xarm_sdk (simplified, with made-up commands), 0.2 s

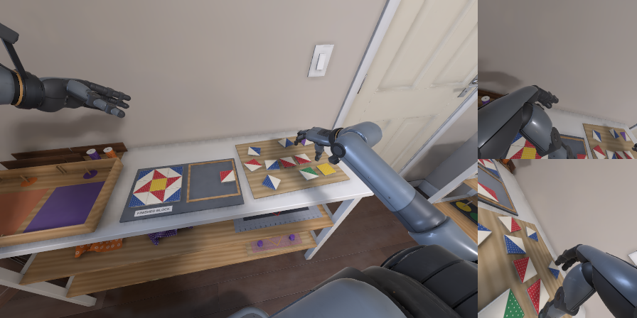R 508 -494 91, 31 -18 -93, 93 28 25, 83, tips 17 -4 124, 28 96 125, 6 97 125, -13 40 66. L 607 78 338, -7 -81 -58, -99 -3 17, 96, tips 17 13 122, 29 -106 124, 6 -107 125, -18 -107 121. Camera 126 -33 530, 68 -29 -68, -39 -92 0
right.set_servo_cartesian([507.8, -493.9, 90.9, 164.9, 14.6, 102.7])
right.set_gripper_position(739)
right.move_thumb(16.7, -3.7, 124.0)
right.move_index(28.1, 96.0, 124.9)
right.move_middle(5.6, 96.5, 125.0)
right.move_ring(-13.1, 40.4, 66.4)
left.set_servo_cartesian([607.5, 77.5, 337.9, 163.8, -52.7, -75.2])
left.set_gripper_position(850)
left.move_thumb(16.8, 12.6, 122.0)
left.move_index(29.1, -105.9, 123.5)
left.move_middle(5.6, -106.9, 124.6)
left.move_ring(-18.0, -107.0, 121.0)

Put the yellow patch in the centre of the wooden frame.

right.set_servo_cartesian([473.1, -530.6, 88.8, 165.8, 13.2, 94.3])
right.set_gripper_position(741)
right.move_thumb(16.6, -3.4, 124.0)
right.move_index(28.5, 96.2, 124.9)
right.move_middle(5.6, 96.1, 125.0)
right.move_ring(-13.2, 40.5, 66.4)
left.set_servo_cartesian([607.7, 77.8, 337.7, 163.8, -52.6, -75.1])
